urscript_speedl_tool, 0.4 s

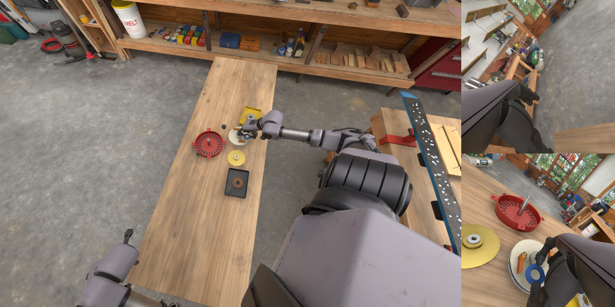R 99 784 469, 0 100 -1, -90 0 43, 17, tips 15 25 108, 23 68 109, 5 45 63, -12 43 56, -28 40 51. L -405 672 -144, -4 97 -23, 97 9 21, 96, tips 15 12 123, 26 -105 124, 5 -106 125, -16 -106 122, -40 -102 103. Base. Camera 831, 0 91 41, 100 0 0

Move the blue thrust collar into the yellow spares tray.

speedl(in_tool([-0.235, 0.061, -0.001, -0.01, -0.01, 1.02]), a=5) # right
rq_move(252) # right
set_thumb([0.000, 0.000, 0.000]) # right
set_index([0.000, 0.000, 0.000]) # right
set_middle([0.000, 0.000, 0.000]) # right
set_ring([0.000, 0.000, 0.000]) # right
set_little([0.000, 0.000, 0.000]) # right
speedl(in_tool([0.000, 0.000, 0.000, 0.00, 0.00, 0.00]), a=5) # left
rq_move(0) # left
set_thumb([0.000, 0.000, 0.000]) # left
set_index([0.000, 0.000, 0.000]) # left
set_middle([0.000, 0.000, 0.000]) # left
set_ring([0.000, 0.000, 0.000]) # left
set_little([0.000, 0.000, 0.000]) # left
set_base([0.000, 0.000, 0.000])
